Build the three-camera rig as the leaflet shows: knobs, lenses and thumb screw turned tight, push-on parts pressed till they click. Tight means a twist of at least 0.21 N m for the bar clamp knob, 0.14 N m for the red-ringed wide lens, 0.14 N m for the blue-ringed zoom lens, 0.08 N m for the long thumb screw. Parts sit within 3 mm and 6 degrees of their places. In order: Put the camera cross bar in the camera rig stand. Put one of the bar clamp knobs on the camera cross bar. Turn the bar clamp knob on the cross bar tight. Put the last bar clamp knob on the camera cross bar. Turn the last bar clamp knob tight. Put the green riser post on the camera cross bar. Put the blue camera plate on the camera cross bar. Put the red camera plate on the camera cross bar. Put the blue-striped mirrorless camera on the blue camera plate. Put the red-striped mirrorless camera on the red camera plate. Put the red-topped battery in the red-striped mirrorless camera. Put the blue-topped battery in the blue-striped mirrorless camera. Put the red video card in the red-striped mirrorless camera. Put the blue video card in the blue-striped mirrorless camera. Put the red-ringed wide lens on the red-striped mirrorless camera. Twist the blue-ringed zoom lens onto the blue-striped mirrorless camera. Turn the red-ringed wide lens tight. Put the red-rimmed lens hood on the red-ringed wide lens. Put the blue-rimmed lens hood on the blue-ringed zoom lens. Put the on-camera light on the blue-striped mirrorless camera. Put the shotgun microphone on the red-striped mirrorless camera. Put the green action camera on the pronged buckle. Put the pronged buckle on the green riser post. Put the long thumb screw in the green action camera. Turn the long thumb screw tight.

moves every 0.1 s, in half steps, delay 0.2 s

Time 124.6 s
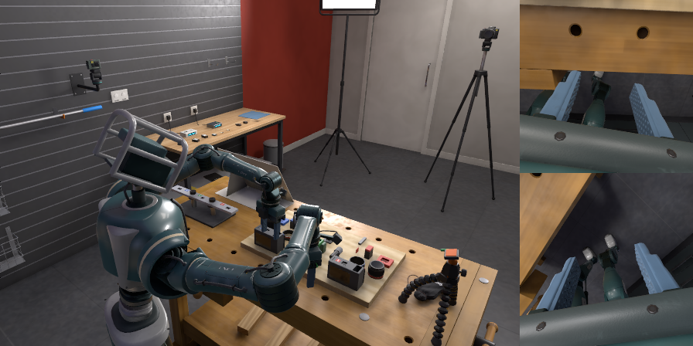C524 R532693477500600500523500403064e506639407 L506698547499600500565501424058e445636587

B501498501
B505494503
B510489507
B516482511
L504502501 B521477515
B526472518
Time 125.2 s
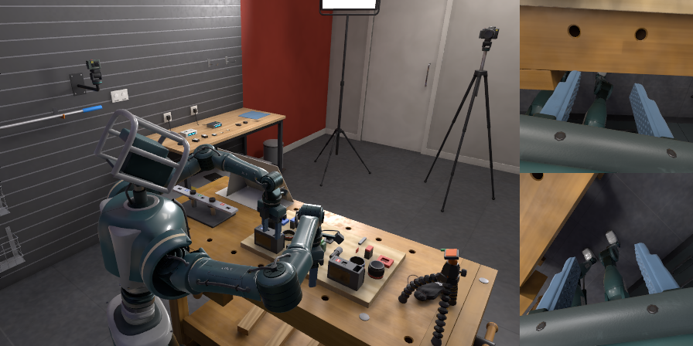C524 R536692477500600500524500403064e513640407 L509698547500600500566500425058e448636586

B530468521
B532466522
B533464523
B533464523
B532465523
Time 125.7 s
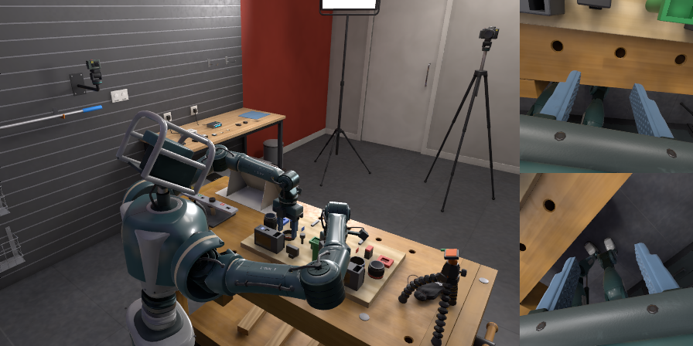C524 R555693480500600500530500405064e534639409 L524698549500600500571500429058e459636584

B531467522
B528470520
B524473517
B520477514
B515483511
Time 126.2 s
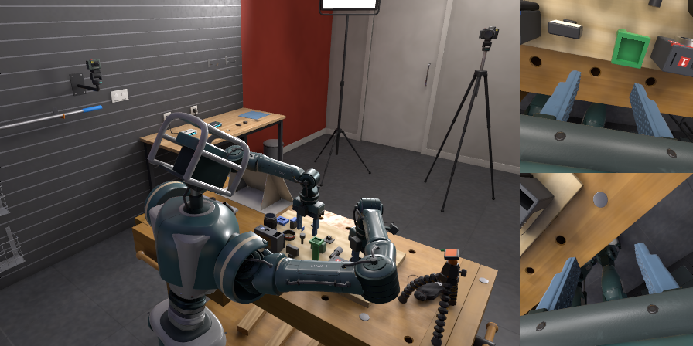C524 R579693486500600500538500407064e564639413 L543698552499600500576501435058e475636582

B510490507
hold
hold
hold
hold
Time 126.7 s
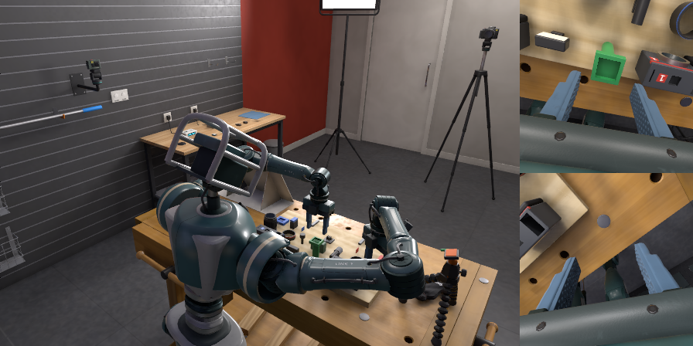C524 R589693490500600500541500409064e576639416 L551698554499600500578501438058e482636582

hold
L504510501
L504522499
L504544499
L502558500
